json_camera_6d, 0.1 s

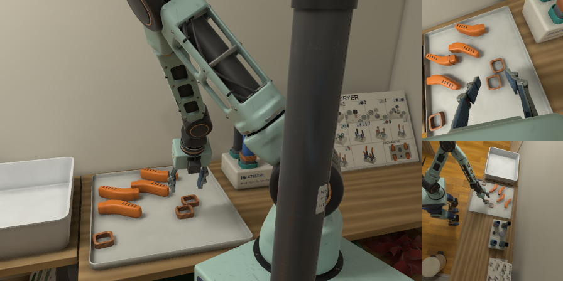R -72 128 1078, -13 63 77, 97 -8 24, 69. Base. Camera 608, 1 -94 -35
{"arm": {"position": [-0.072, 0.128, 1.078], "rotation": [-0.213, -0.773, 0.598, 0.968, -0.084, 0.236], "gripper": 0.069}, "base": [0.000, 0.000, 0.000]}

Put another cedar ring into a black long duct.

{"arm": {"position": [-0.076, 0.150, 1.081], "rotation": [-0.232, -0.768, 0.598, 0.962, -0.088, 0.260], "gripper": 0.069}, "base": [0.000, 0.000, 0.000]}
